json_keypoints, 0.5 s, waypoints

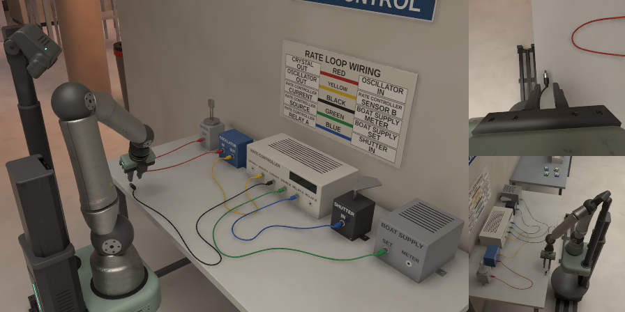R 254 320 61, 1 47 -88, 100 -1 0, 25. Base. Camera -282 -996 846, 53 71 -46, 80 -60 0
{"arm": {"points": [253.5, 263.4, 167.3, 232.2, 319.7, 61.1, 276.7, 319.4, 61.3]}, "base": [0.0, 0.0, 0.000]}

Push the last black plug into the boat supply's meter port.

{"arm": {"points": [253.9, 284.5, 121.0, 231.8, 341.2, 15.2, 276.3, 340.8, 15.1]}, "base": [-0.1, 0.0, 0.000]}
